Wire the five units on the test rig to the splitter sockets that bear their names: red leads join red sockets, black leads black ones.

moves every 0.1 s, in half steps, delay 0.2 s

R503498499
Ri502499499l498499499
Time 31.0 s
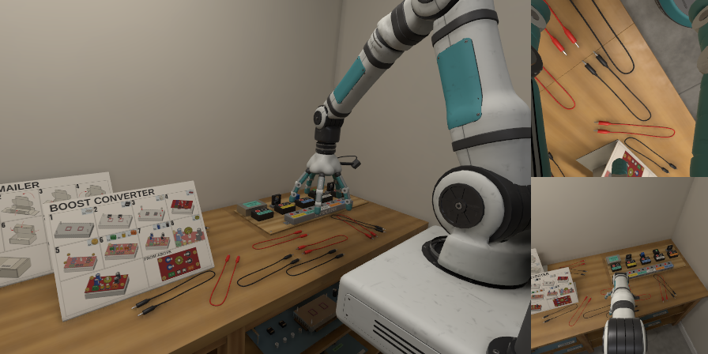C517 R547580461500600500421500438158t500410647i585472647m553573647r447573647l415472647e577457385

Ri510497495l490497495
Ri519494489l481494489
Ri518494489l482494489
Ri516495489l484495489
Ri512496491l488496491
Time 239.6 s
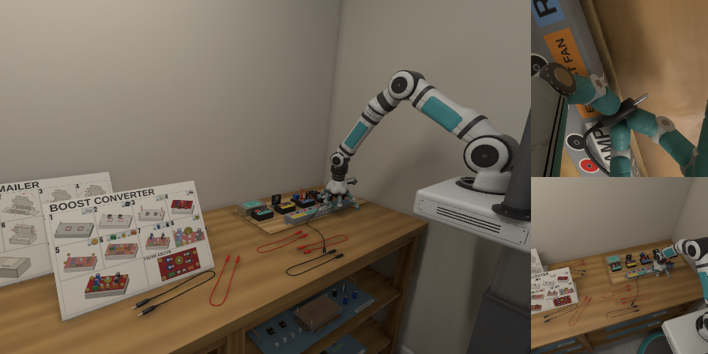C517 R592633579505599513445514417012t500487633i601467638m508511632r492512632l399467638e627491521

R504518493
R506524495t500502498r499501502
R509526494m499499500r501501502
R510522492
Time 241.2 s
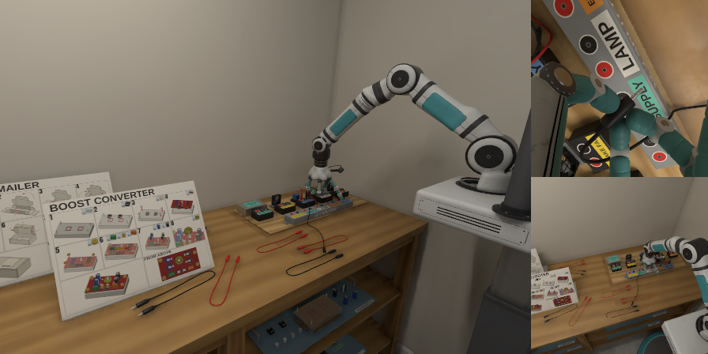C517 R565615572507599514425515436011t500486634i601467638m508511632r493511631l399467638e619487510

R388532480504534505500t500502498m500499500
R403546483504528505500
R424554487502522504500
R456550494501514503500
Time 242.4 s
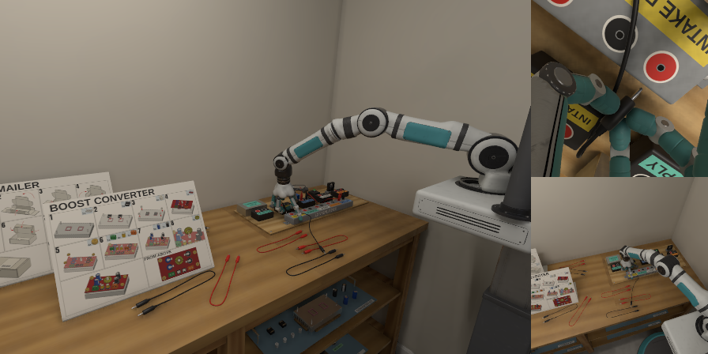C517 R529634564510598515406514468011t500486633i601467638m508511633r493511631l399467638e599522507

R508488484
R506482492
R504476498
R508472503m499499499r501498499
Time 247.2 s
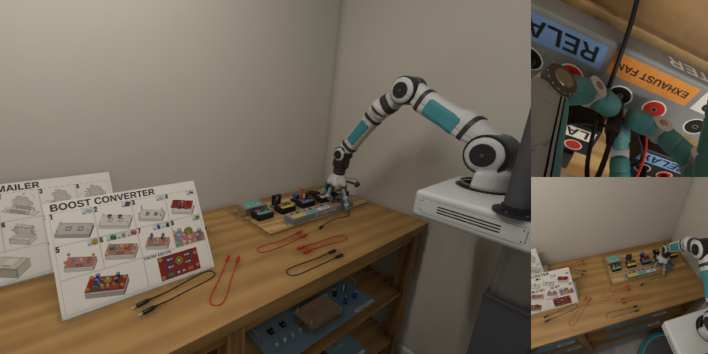C517 R593630598495599515401497486010t500488632i601467638m507510632r492511632l399467638e633494527

R501500498
hold
hold
R504500501t500504498m498498498r502496498
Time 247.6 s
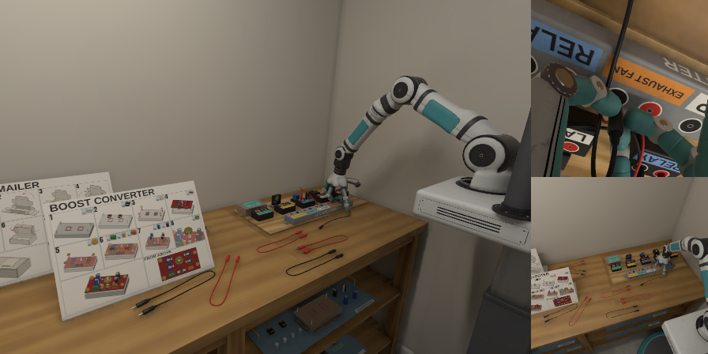C517 R593630597493599513401495487009t500488632i601467638m507510632r492511632l399467638e633494528

R505500503t500507495i498501501m496495496r505493495l502500501
R503502502t500510492i495502503m495493493r506491492l505502503
R503504499t500510492i494502504m495493494l507502504
R501506498t500511492i494502504r506490492l507502504
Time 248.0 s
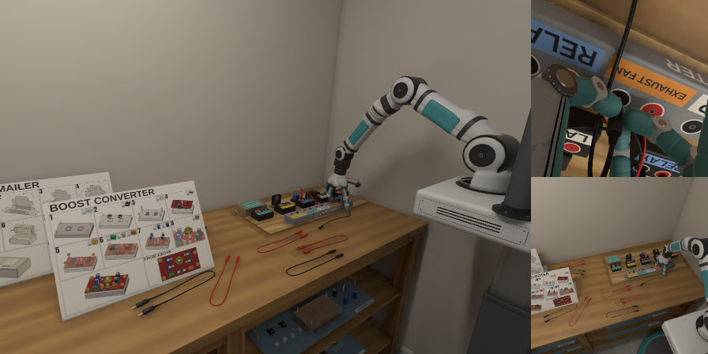C517 R593630598493599513401495487007t500489632i600467639m506508631r493511632l399467639e634495528

R501508498t500512491i494502503m494493494r507489492l506502503
R501508498i494502503l505502503
R501510498l504501502
Rt500512490i497501502m494492493r507489491
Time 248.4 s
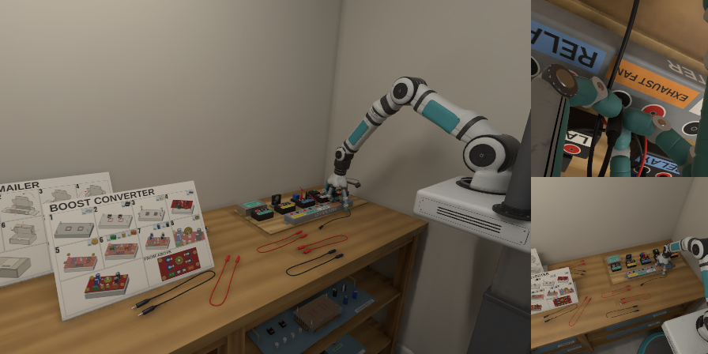C517 R593631598493599513401495487007t500489632i593470643m506508630r493511632l407470643e634495528

R501506498
hold
hold
R501502498
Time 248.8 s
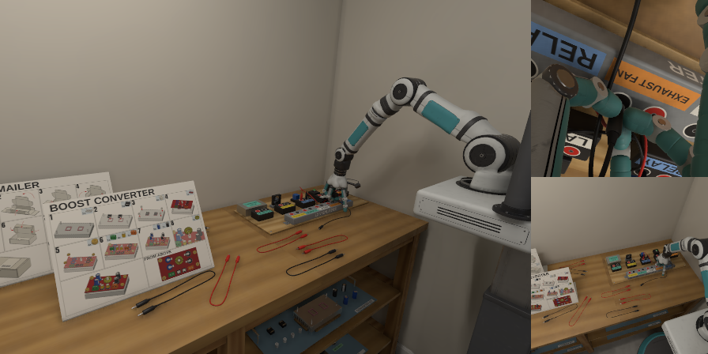C517 R593632598493599513401495487007t500489632i590471645m506508631r493511632l410471644e633496529

R501500498
Rt500508493i506498497m496496495r504492493l495499498
Rt500499498i516495490m501502500r500498498l484495491
Rt500493501i517495489m504507502r496503500l483495489
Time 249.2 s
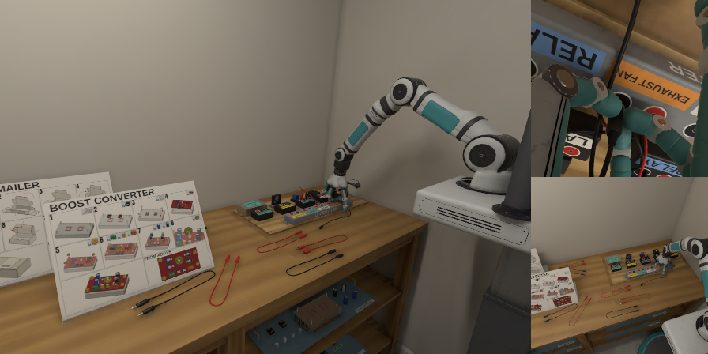C517 R593632598493599513401495487007t500489632i589471645m507508631r493511632l410470644e633496528

Rt500492501i513496491m505508502r496504500l483494487
Rt500493502i511496491r496504501
Rt500497501i508497493m502503501l492497492
hold
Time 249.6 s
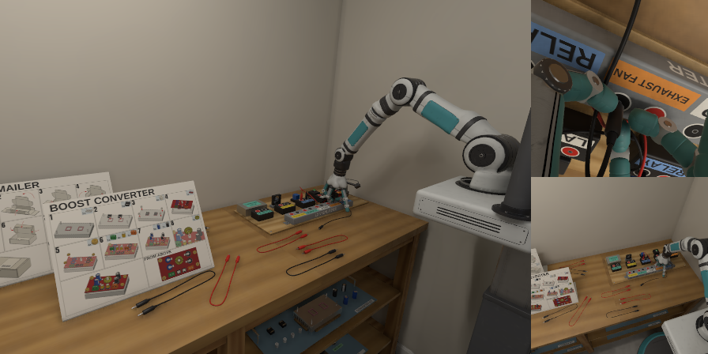C517 R593632598493599513401495487018t500482632i606466635m510514632r490514632l393465635e633496528

R503496499t500501500l496499496
R502484504l498500498
R501470506
R501466506
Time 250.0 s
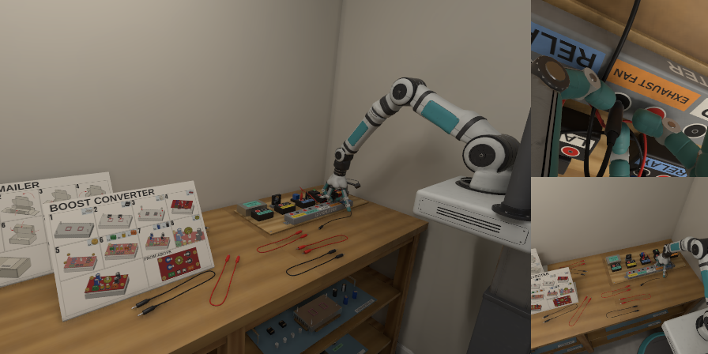C517 R593631598493599513401495487022t500481633i613463629m511515633r489515632l390464632e633496528

R502470501l498499498
R503482499l498499498
hold
hold
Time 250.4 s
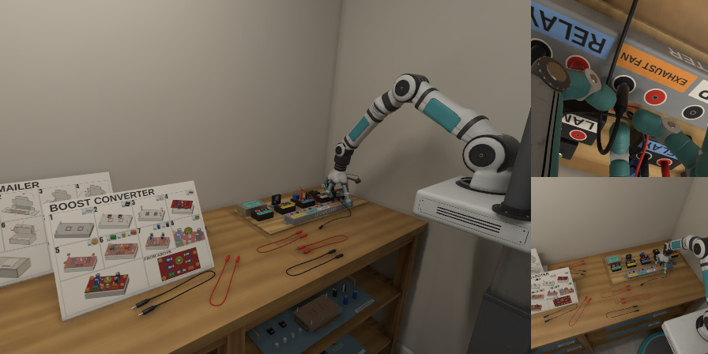C517 R593625599493599513401495487022t500482633i613463629m511515633r489515632l392465634e635493527

hold
R504498498
R507498497t500502500m499499500r501499500l495498495
Rt500505500m497496500r503496500
Rt500505500
Rt500505500m497496500r503496500
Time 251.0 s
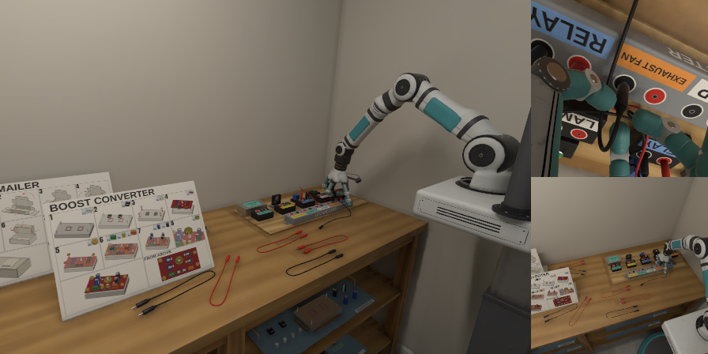C517 R594625599493599513401495487021t500482633i613463629m511515633r489515632l393465634e635492527

Rt500505500m497496500r503496500
Rt500505500m497496500r503496500
Rt500505500m497496500r503496500
Rt500505500m497495500r503496500
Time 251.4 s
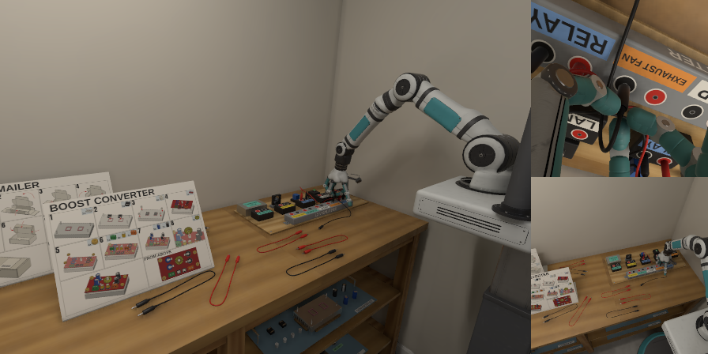C517 R594625599493599513401495487010t500488633i613463629m508511633r492511633l392464633e635492527

Rt500500499m499500499r504495500
R498502499t500504497i499500501m497497497r503497497
R496506499t500510493i496501504m494492493r506493493l498500499
R498510499t500514489i494502505m492489490r507491489l502501502
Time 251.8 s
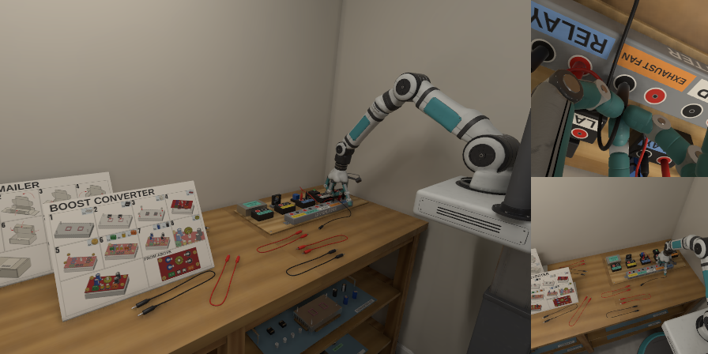C517 R594625599493599513401495487004t500492634i613463629m507509635r494508634l391464633e635492527

R501516498t500515488i494502505m491488489r508489489l505502504
R501524498i494502505l507502505
R502530497i494502505l506502505
R502534497i494502505l506502504
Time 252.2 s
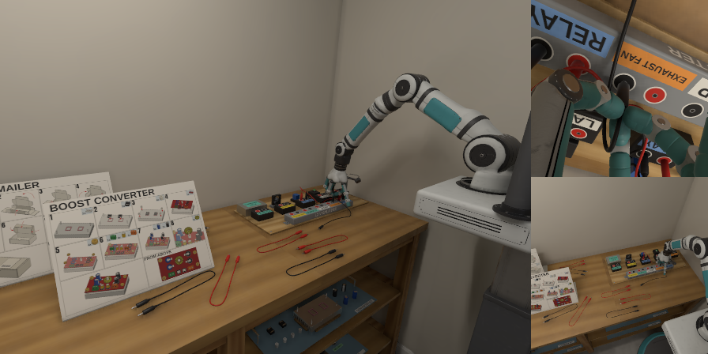C517 R593625599493599514401495487003t500492633i607465634m506508633r495508633l393465634e634493527

R502534497i494502504m491488490l506502504
Ri494502504l504501503
R502534497i495502503l504501503
Ri494502503l503501502
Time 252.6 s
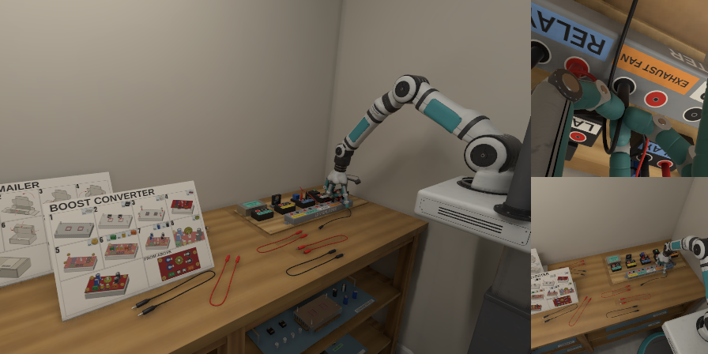C517 R593627599493599514401495487003t500492632i601467639m507509632r495508633l401468640e634494528

Rl499500499
R501532498i495502502
R501518498i495502502
R501506498t500514490m491488491l493498495
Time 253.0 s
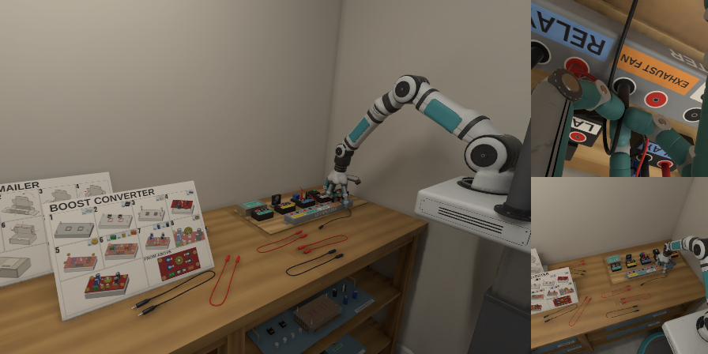C517 R593627599493599514401494487003t500492632i594469643m507509632r495508633l405469643e634494528

R499502497t500508493i504499498m494493494r504493493
R497500498t500497497i515495491m500501497r498502497l487496491
R497496498t500489500i519494488m505507499r494508499l482494486
R499490497t500498501i516495489m500501501r499501501
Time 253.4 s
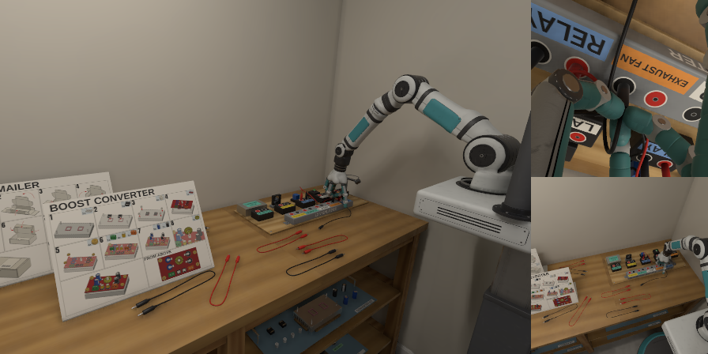C517 R593627599493599513401495487003t500492633i590471644m506508633r495508633l404469643e634493527

R502482497t500497502i511496491m502503502r498502502l490497492
R504478498t500497501i506498495m502503502r498502501
R503466499t500492500m504506500r495506500l498499498
R503456499t500489500m506508500r494509500
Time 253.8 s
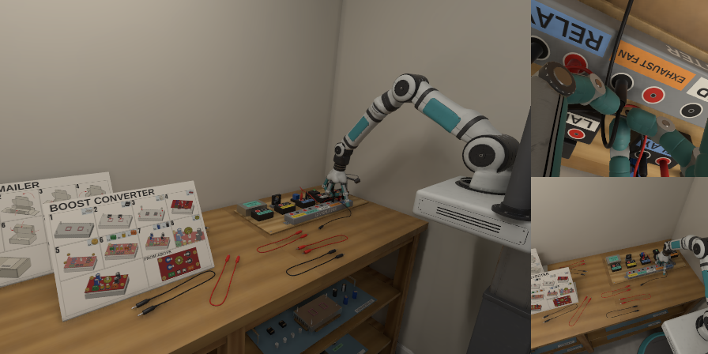C517 R592625598493599513401495487011t500487633i610465632m508511633r492511633l389464631e634492527

R500450500t500489500m507509500r492511500
R501452498t500489500m507510500r493510500
R501464498t500491501m506508501r494508501
R503476499
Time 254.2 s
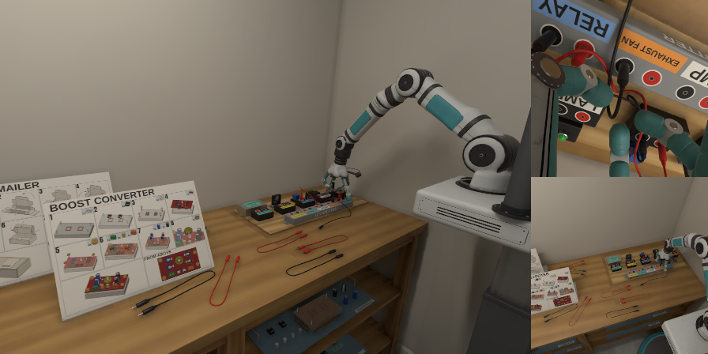C517 R592617599493599513401495487031t500476633i613463629m513518632r486519633l387463629e636487524

R503488499
hold
hold
hold
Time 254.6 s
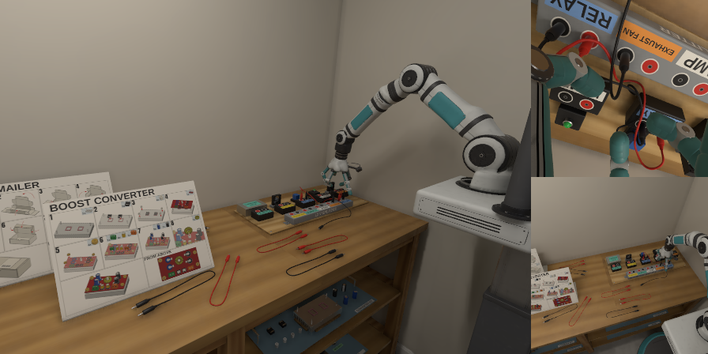C517 R592611599493599513401495487049t500467634i613463629m519526633r481526633l387463629e637484522

hold
hold
hold
R501500498
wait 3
R496498485497506501500t500504499m498497499r502497499
R488498465497512501500t500507499m496494499r504494499
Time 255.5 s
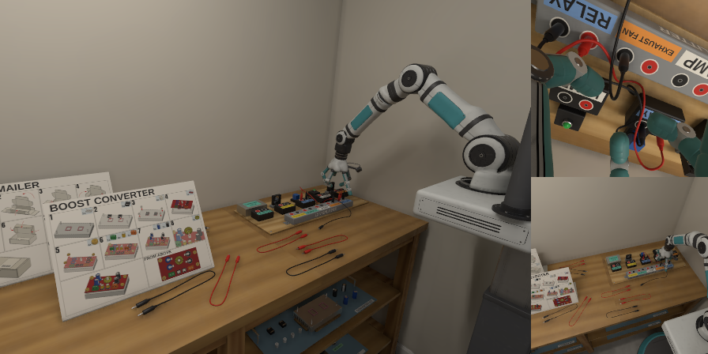C517 R592612598493599513401495487050t500467634i613463629m519526633r481527633l387463629e637485522

R473500436494524501500t500510499m494492499r506492499
R461502411493534500500t500509500m493491500r507491500
R455504395491538499500t500507500m497496500r503496500
R455508392489540498500t500505500m497496500r503496500
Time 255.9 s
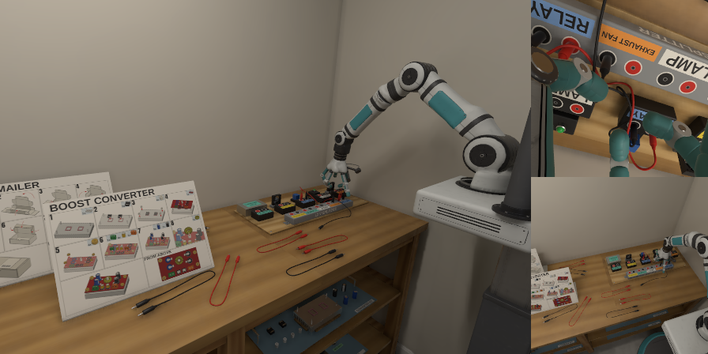C517 R589612591494599511400494496038t500473633i613463629m516522633r484522633l387463629e635483519

R457520396488540499500t500503499i499500501m499499499r501498499
R459534400491540499500t500506496i497501503m496495497r504495497l503501502
R460550405491538499500t500501499i499500500m500499499r501499499l501500500
R461564411492534497500t500499501i501500499m500500501r500499501l499500499
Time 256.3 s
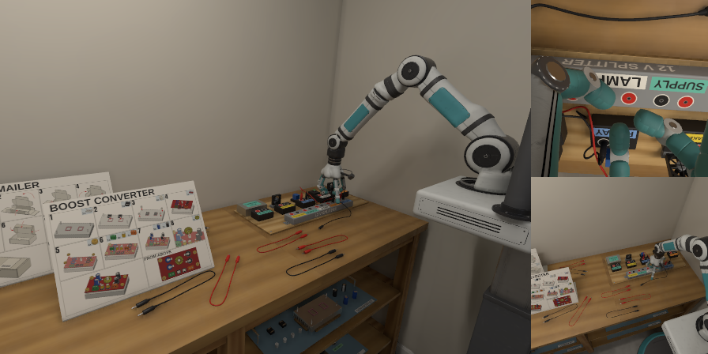C517 R580614569498600506403496526024t500481633i613463629m512516633r488517633l387463629e629479511

R466570419494532498500
R470566427494528498500i504499496
R481550446496520499500i503499497
R491532467497512501500
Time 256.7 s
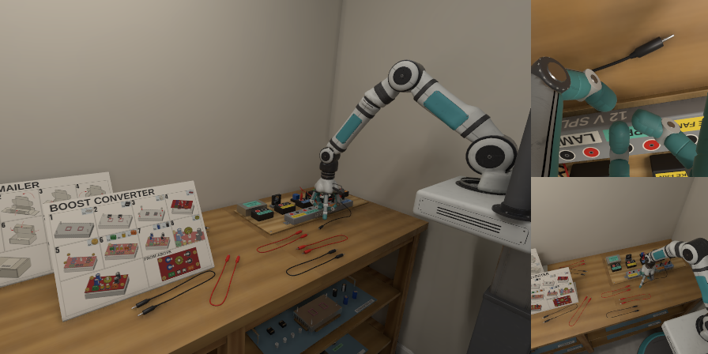C517 R571627549501600501413500550021t500482632i610464631m511515632r489515633l387463629e619485507

R497514486499506502500i503499497
R501504496
hold
hold
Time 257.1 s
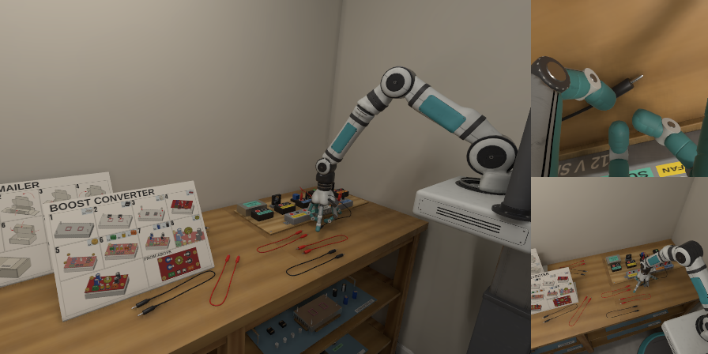C517 R568636541502600499419502559022t500481633i611464631m511515633r489515633l387463629e614489506

hold
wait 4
R503514502500496500500
R503530502500494500500
R503536502500494500500
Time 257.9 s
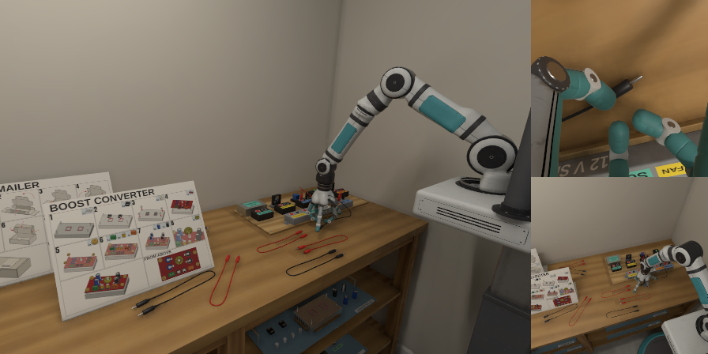C517 R568636541501600499419502559022t500481633i612464630m511515633r489515633l387463629e614489506

R504530501
R503520499
R503512499
hold
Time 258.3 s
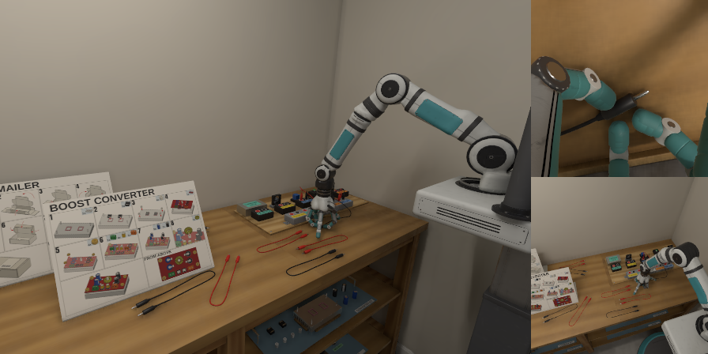C517 R568643541502600499417502556022t500481633i612464630m511515633r489515633l387463629e612494508

hold
Rt500502500i501500499m499499500r502499500
Rt500505500m497496500r504496500
Rt500505500
Rt500505500m497496500r503496500
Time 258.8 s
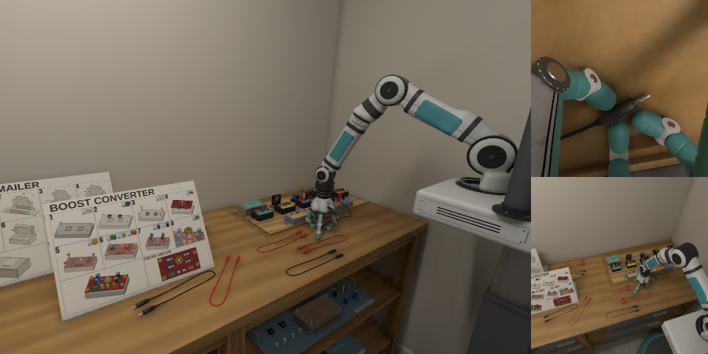C517 R568644541501600499417502556020t500482633i612464630m511515633r489514633l387463629e611496509

Rt500505500i502499498m497496500r503496500
Rt500501499m500500499r500499499
Rt500502498i500499500m499499498r501499498l504501503
Ri498501502l506502505
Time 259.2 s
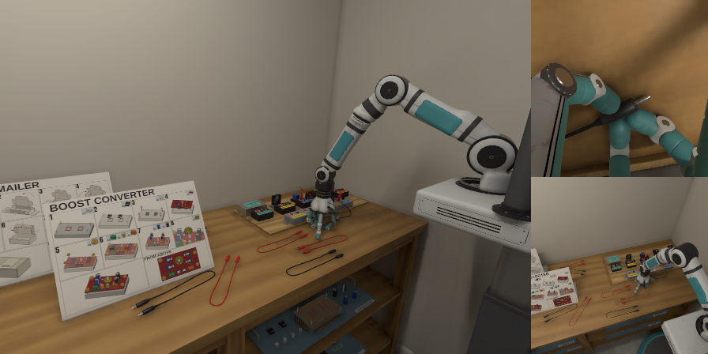C517 R568644541501600499417502556011t500487634i611464631m508511633r493511633l387463629e611495509

Ri496501503l506502505
Ri496501503l504501504
Ri497501502l504501503
Ri495502504l506502504
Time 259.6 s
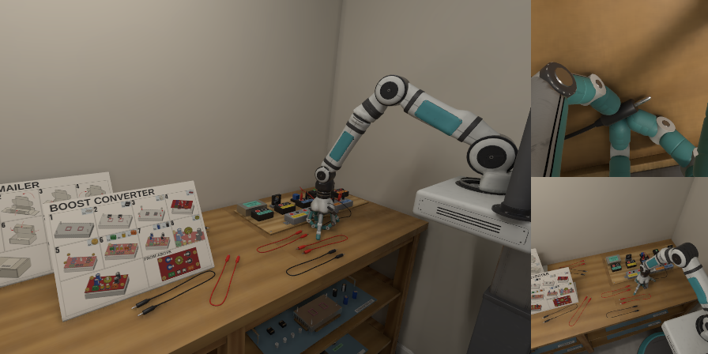C517 R568644541502600499417502556011t500487633i609465633m508512632r493511632l392465633e611496509

Ri494502504l503501502
Rl505502503
R503496499
R503490499
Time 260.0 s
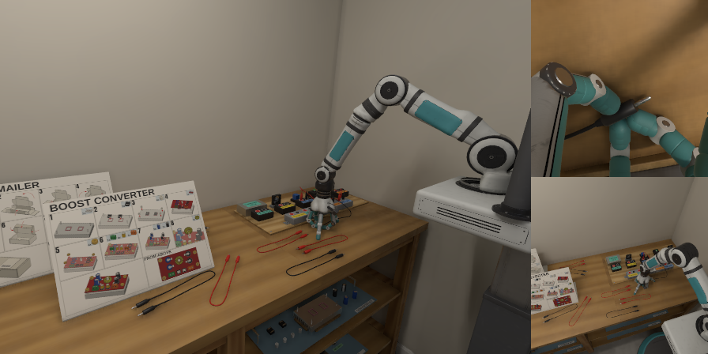C517 R568644541502600499417502556011t500487633i606466635m508512632r493511632l394466635e611496509

R504472501500498500500
R505448503500494500500
R512424515502482501500
R521408529503464499500
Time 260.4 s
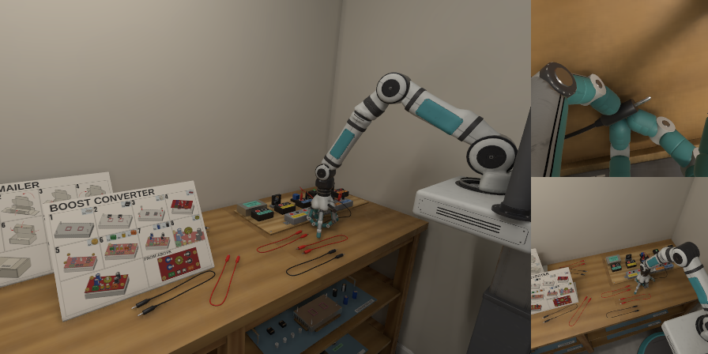C517 R568640542502600499417502555011t500487633i602467637m508512632r493511632l398467637e612494508

R533408547504442498500
R542420562505426496500
R547436570505416496500
R548452571506412495500
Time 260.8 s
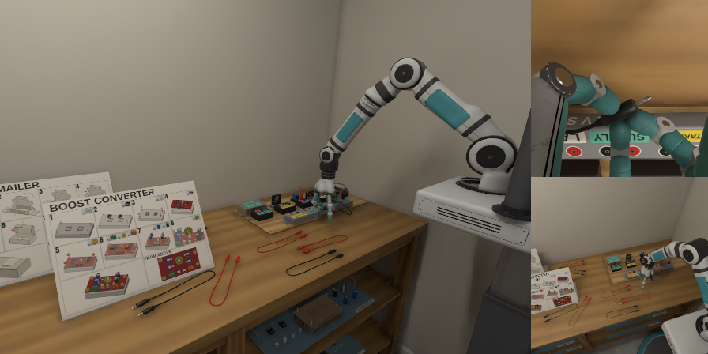C517 R573622549502600502403501526011t500487633i602467637m508512632r493511632l398467637e620482505

R550476573506410492500
R550498573507410490500
R548516571505412489500
R546530565505420489500
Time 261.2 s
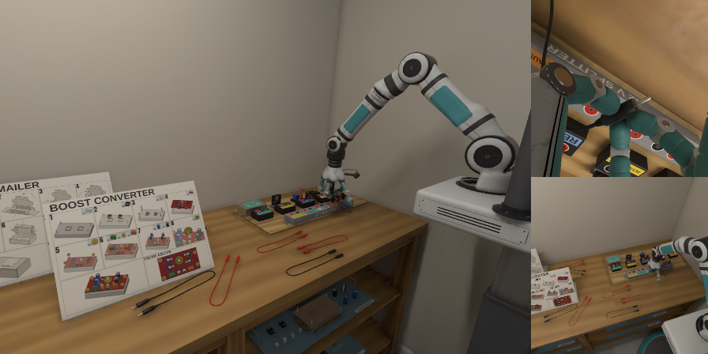C517 R583614565503600508408506462011t500487633i602467637m508512632r493511632l398467637e628478508

R536550551503438492500
R525562534503458495500
R513558516502478497500
R505546503
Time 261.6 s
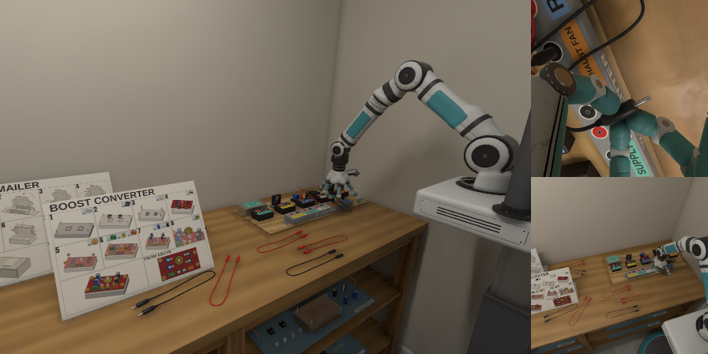C517 R591623578505599512440512421011t500487633i602467637m508512632r493511632l398467637e630483516

R501536498
R501528498i499500501m500498500r500498500l500500501
R503520499
R504516498
